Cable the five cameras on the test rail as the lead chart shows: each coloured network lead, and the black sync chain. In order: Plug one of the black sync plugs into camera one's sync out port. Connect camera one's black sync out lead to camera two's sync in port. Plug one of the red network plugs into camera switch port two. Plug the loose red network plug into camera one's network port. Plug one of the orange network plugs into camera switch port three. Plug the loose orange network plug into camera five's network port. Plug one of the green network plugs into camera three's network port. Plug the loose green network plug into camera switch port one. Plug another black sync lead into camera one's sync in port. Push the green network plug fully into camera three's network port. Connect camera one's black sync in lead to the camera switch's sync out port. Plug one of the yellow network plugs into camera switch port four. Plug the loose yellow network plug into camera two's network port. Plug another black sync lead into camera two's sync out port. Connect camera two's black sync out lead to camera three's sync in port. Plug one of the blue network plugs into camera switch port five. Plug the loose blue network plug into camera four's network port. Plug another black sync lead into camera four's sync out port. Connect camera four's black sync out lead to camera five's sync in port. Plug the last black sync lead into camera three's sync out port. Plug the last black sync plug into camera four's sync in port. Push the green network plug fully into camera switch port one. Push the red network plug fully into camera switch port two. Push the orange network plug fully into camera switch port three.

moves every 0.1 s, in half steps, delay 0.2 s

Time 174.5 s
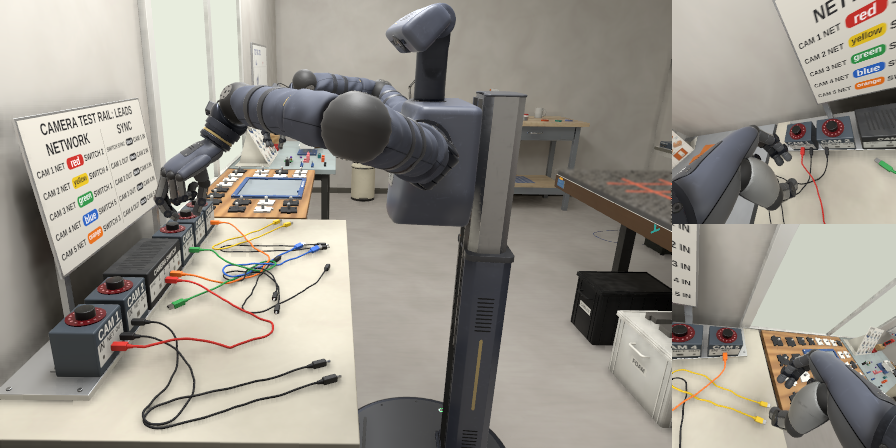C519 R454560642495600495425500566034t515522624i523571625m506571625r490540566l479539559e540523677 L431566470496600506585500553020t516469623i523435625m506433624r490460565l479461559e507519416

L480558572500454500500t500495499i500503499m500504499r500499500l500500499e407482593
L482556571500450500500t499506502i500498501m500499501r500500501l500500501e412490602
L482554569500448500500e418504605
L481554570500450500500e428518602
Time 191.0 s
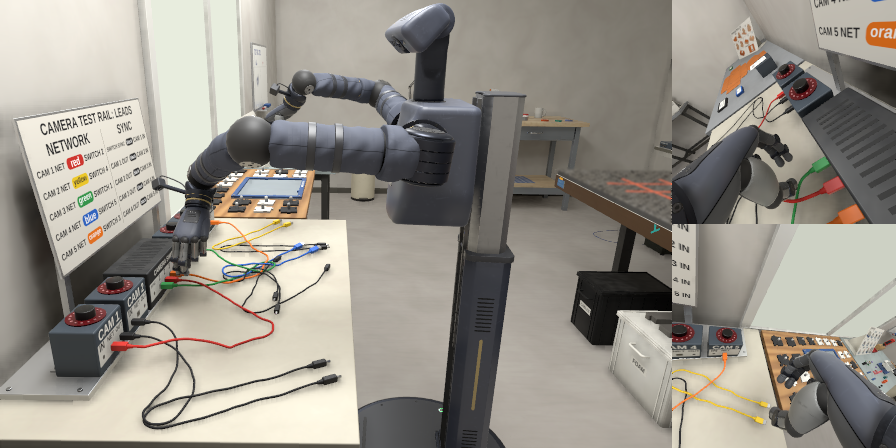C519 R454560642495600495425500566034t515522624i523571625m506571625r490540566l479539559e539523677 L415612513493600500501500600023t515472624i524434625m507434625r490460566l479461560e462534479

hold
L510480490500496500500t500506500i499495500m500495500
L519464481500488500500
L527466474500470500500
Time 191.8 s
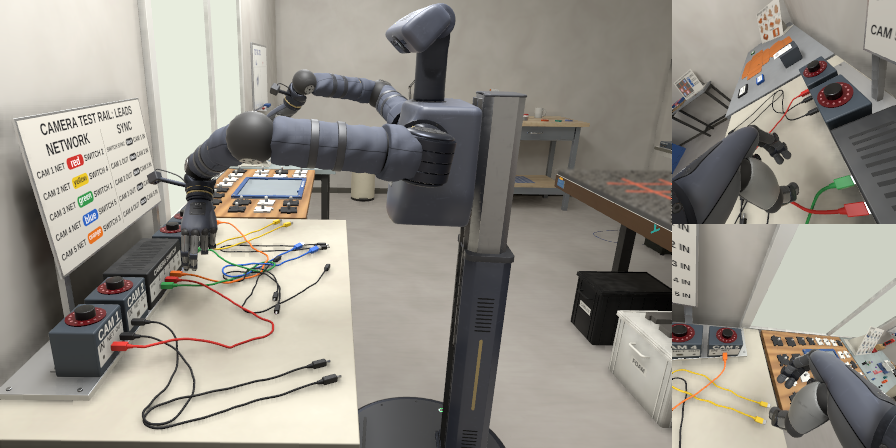C519 R454560642495600495425500566034t515522624i523571625m506571625r490540566l479539559e539523677 L421605507493600498475500597034t515478624i523429625m507429625r490460566l479461560e463531474

L525486475501438497500e506494481
L525486475502438499500
L525488475500438500500
L527488474500440500500
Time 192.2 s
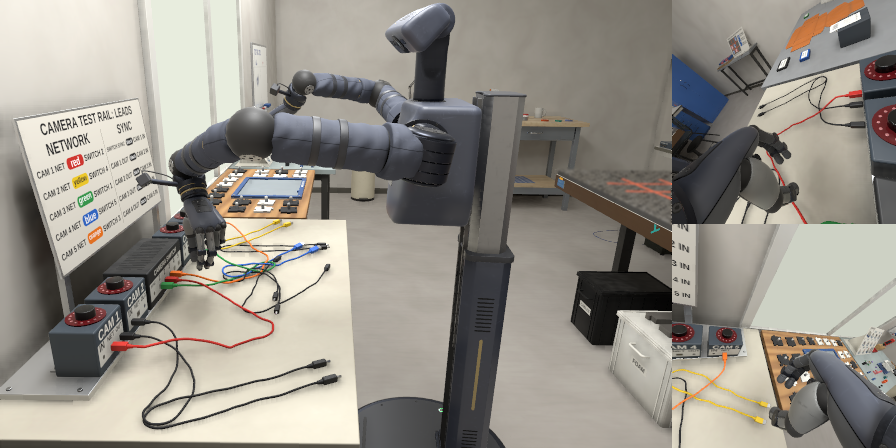C519 R454560643495600495425500566034t515522624i523571625m506571625r490540566l479539559e539523677 L427603502494600495434500575034t515478624i523429625m507429625r490460566l479461560e463529471

L528486471499440498500
L530486470501444497500
L533484469502452499500
L538482461500472500500
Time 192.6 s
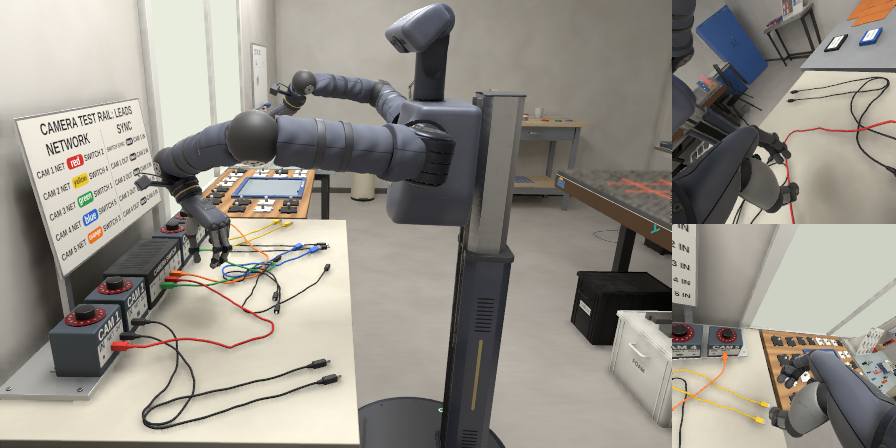C519 R454560642495600495425500566034t515522624i523571625m506571625r490540566l479539559e540523677 L433600496497600493408500538034t515478624i523429625m507429625r490460566l479461560e465530463

L540480460500490500500
L527488474
L511494492
hold
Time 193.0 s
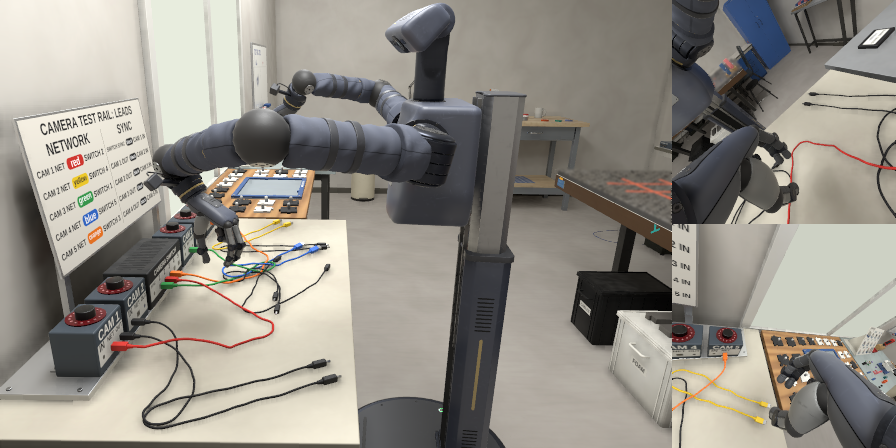C519 R454560642495600495425500566034t515522624i523571625m506571625r490540566l479539559e540523677 L441596488498600493402499521034t515478624i523429625m507429625r490460566l479461560e471528450

L498502501
hold
hold
hold
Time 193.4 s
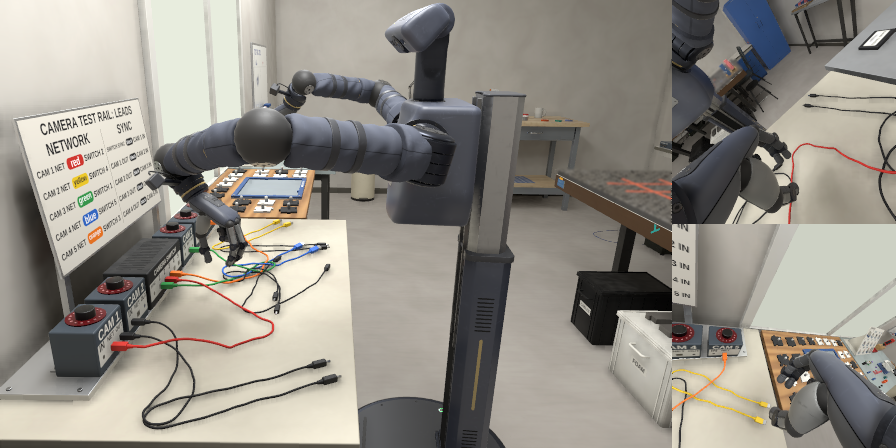C519 R454560642495600495425500566034t515522624i523571625m506571625r490540566l479539559e540523677 L441596488498600493402500522034t515478624i523429625m507429625r490460566l479461560e472528448

hold
L500500500
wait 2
B500500505
B500500519
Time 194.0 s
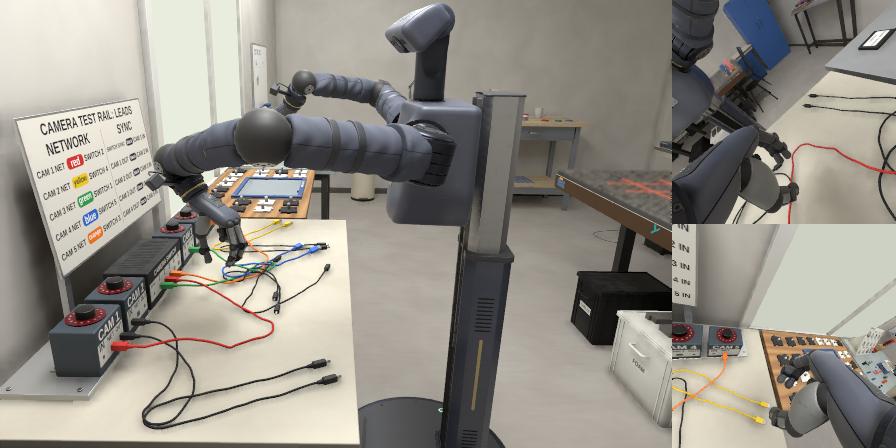C519 R454560642495600495425500566034t515522624i523571625m506571625r490540566l479539559e539523677 L441596488498600493402500522034t515478624i523429625m507429625r490460566l479461560e472528449

R499500498 L501500497 B500500537
B500500549
L501502493 B500500551
B500500543
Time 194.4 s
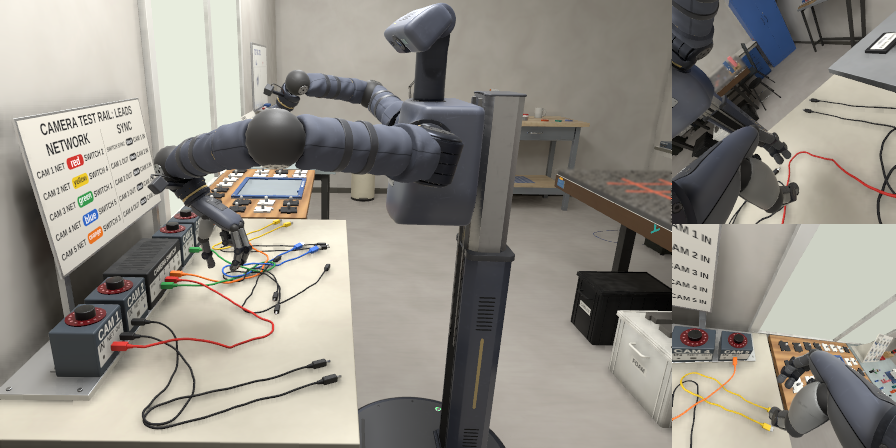C519 R447561634495600494420500560034t515522624i523571625m506571625r490540566l479539559e532523676 L446596479499600493401500515034t515478624i523429625m507429625r490460566l479461560e477528443

B500500525
L498498505
L499498507
R500500504
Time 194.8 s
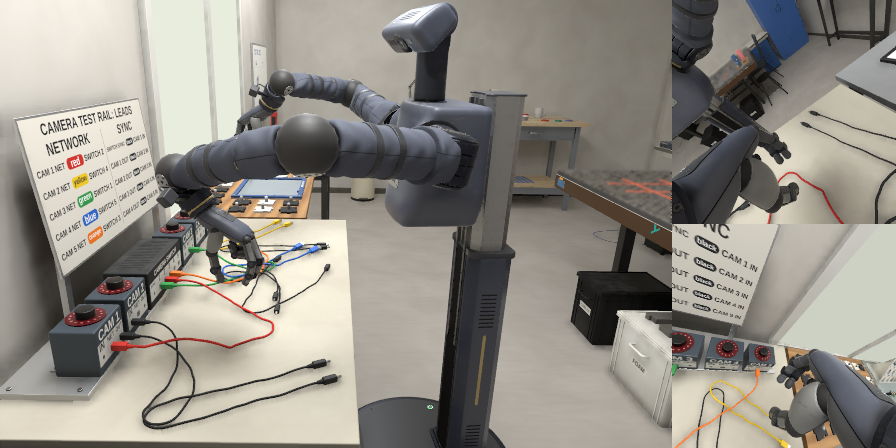C519 R437560620496600494414500551034t515522624i523571625m506571625r490540566l479539559e516522670 L453596465499600493400500504034t515478624i523429625m507429625r490460566l479461560e490528433

L500500500
R501498497
hold
hold
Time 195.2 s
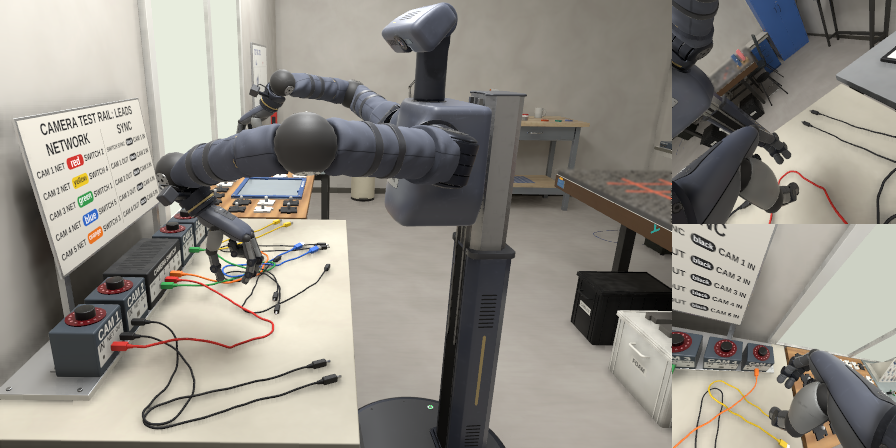C519 R438560621496600494414500552034t515522624i523571625m506571625r490540566l479539559e516523670 L452596467499600493400500504034t515478624i523429625m507429625r490460566l479461560e489528433

hold
L522506486500494500500
L543514470500486500500
L554516462500470500500
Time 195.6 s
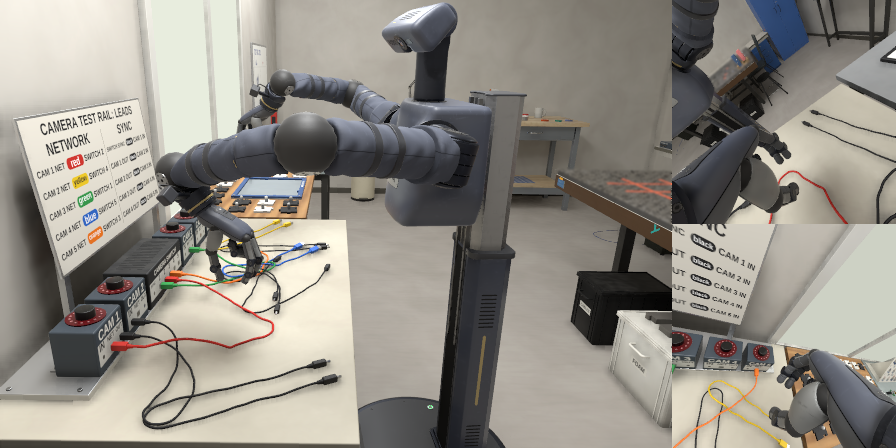C519 R438560621496600494414500552034t515522624i523571625m506571625r490540566l479539559e516523670 L453596467499600493400500504034t515478624i523429625m507429625r490460566l479461560e489528433

L553514463500454500500
L550512466500444500500
L546510468502440499500
L545510469502438499500
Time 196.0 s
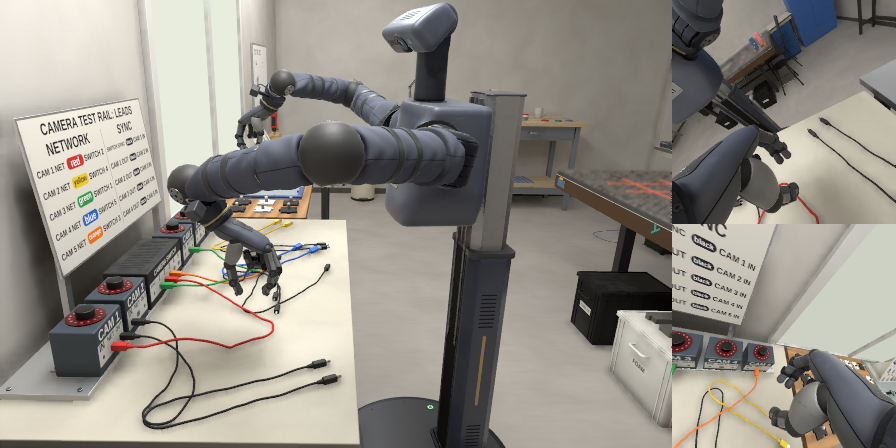C519 R438560621496600494414500552034t515522624i523571625m506571625r490540566l479539559e516523670 L464599459501600493402499478034t515478624i523429625m507429625r490460566l479461560e499529422

L545510469500438500500
L543508470500438500500e583506455
L541508471500438500500
L540508474502440499500
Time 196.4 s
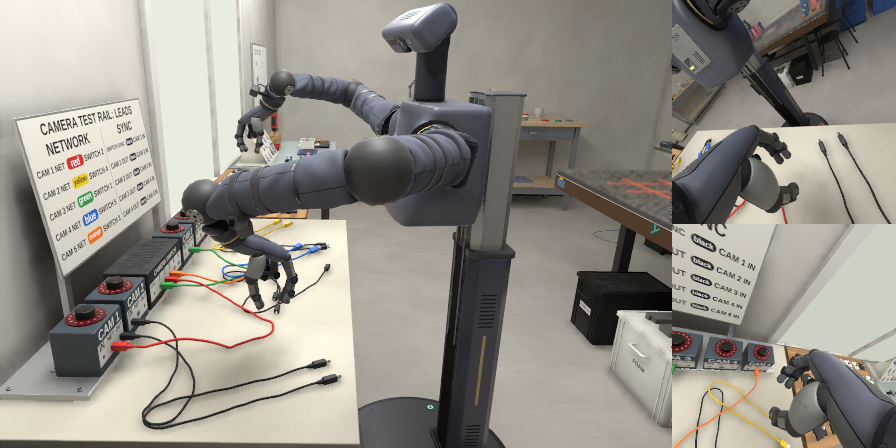C519 R438560621496600494414500552034t515522624i523571625m506571625r490540566l479539559e516523670 L474602452504600494423499437034t515478624i523429625m507429625r490460566l479461560e515532411

L540510474502440499500
L541510471500438500500
L541512471500438500500
L541514471500438500500
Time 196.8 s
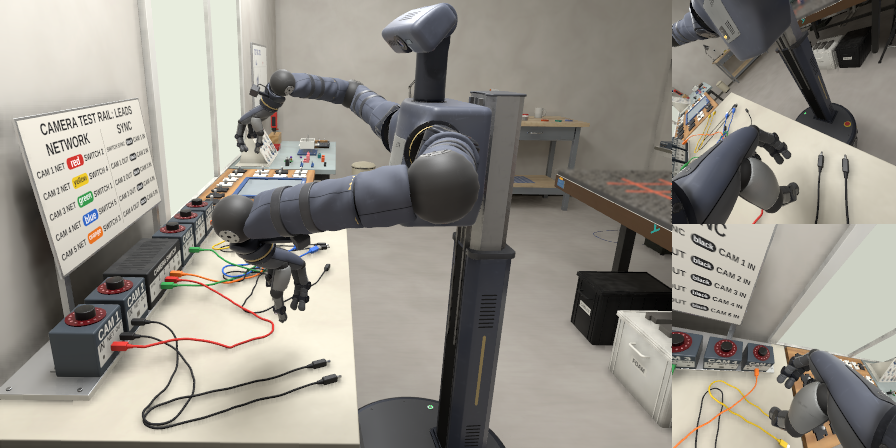C519 R438560621496600494414500552034t515522624i523571625m506571625r490540566l479539559e516523670 L483604447506600497459500409034t515478624i523429625m507429625r490460566l479461560e534536403

L542516473500440500500
L544524472500440500500
L541530471500442500500
L532538476500448500500e585530518
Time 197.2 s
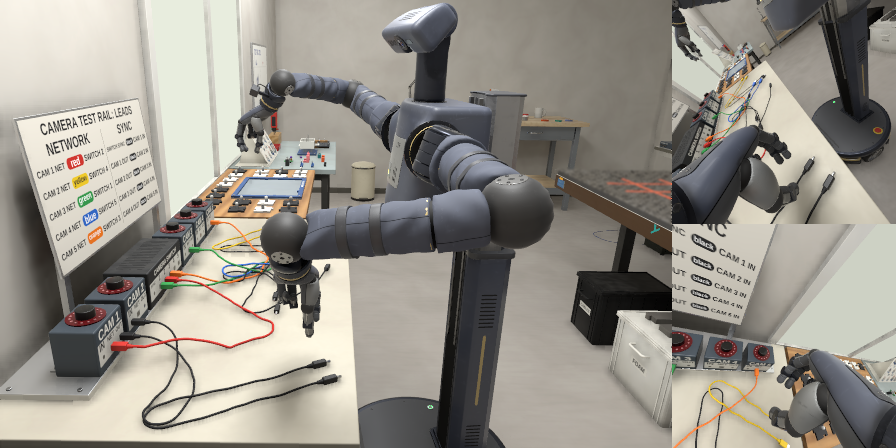C519 R438560621496600494414500552034t515522624i523571625m506571625r490540566l479539559e516523670 L492607441507600500504500400034t515478624i523429625m507429625r490460566l479461560e558543401

L523546483500456500500
L511550492500472500500
L505552497500486500500
L498542501e488486495
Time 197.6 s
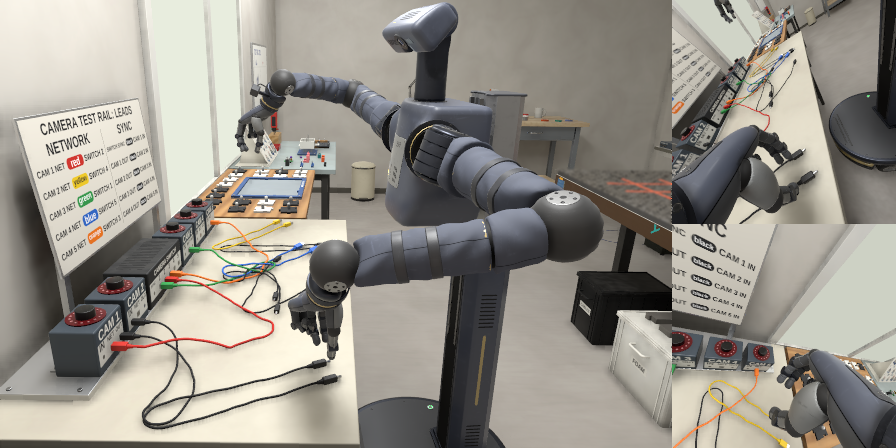C519 R438560621496600494414500552034t515522624i523571625m506571625r490540566l479539559e516522670 L498616436507600503539500408034t515478624i523429625m507429625r490460566l479461560e576549404

L498528501498500501500e486484494
L500514500
hold
hold
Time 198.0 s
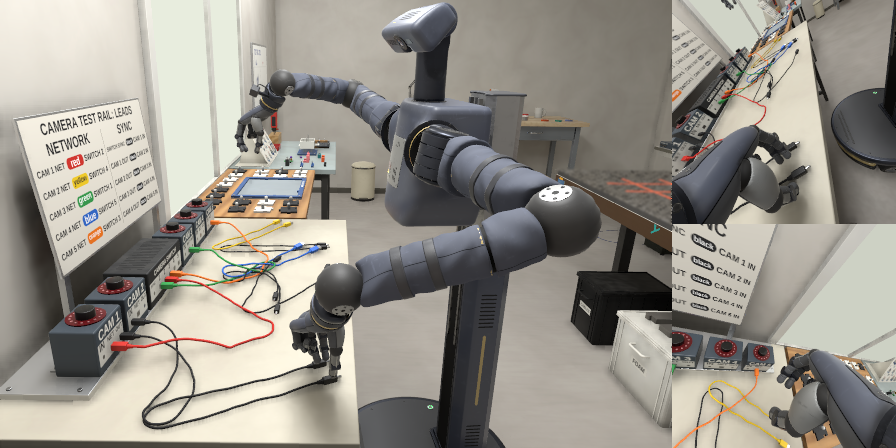C519 R438560621496600494414500552034t515522624i523571625m506571625r490540566l479539559e516523670 L498624436507600503543500410034t515478624i523429625m507429625r490460566l479461560e575547403

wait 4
L501498502
hold
hold
hold
